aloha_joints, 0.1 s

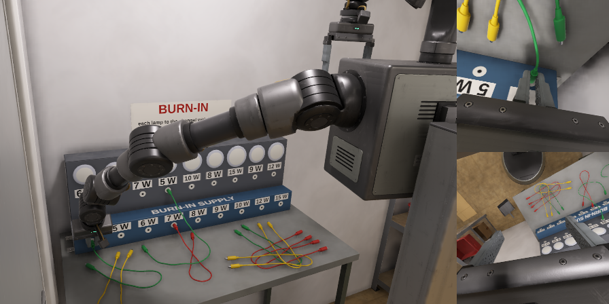R joints 154 -2 -98 103 -56 59 -150, 311 47 635, 0 0 -100, 0 100 0, 110. L joints 41 64 -92 38 -11 19 97, 456 771 50, 48 12 -87, -23 97 0, 11. Torso joints 923. Base. Camera -601 601 712, 92 -23 -32, -23 -97 5
[0.721, 1.115, -1.599, 0.670, -0.198, 0.323, 1.697, 0.10, 2.683, -0.039, -1.706, 1.794, -0.979, 1.021, -2.625, 1.00, 0.923, 0.000, 0.000, 0.000]

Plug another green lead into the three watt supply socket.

[0.732, 1.072, -1.601, 0.589, -0.195, 0.353, 1.692, 0.00, 2.681, -0.045, -1.714, 1.784, -0.979, 1.023, -2.635, 1.00, 0.923, 0.000, 0.000, 0.000]
